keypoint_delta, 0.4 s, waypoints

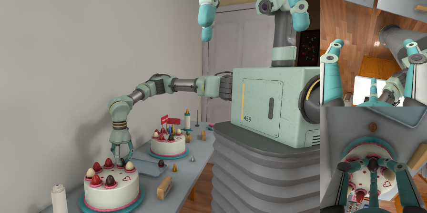R -175 398 861, 0 100 0, 80 0 -60, 26, tips 0 -22 147, 17 10 147, -18 11 147. L 109 -59 314, 0 100 0, -30 0 95, 142, tips 0 82 147, 71 -41 147, -71 -41 147. Base. Camera 522, 0 18 98, 100 2 0

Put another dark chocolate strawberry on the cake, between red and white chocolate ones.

R500493500496501503503501498t500499500i501500500m499500500 L500500500 B500500500
